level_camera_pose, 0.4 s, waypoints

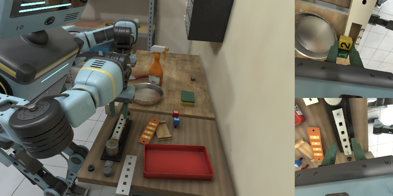R -89 462 584, -1 100 0, -99 -1 13, 38. L -95 436 832, 0 100 0, -99 0 13, 27. Base. Camera 563, 2 55 84, 100 -4 0
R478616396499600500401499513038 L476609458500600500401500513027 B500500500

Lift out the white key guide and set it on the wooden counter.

R478629396499600500401499513038 L476609458500600500401500513020
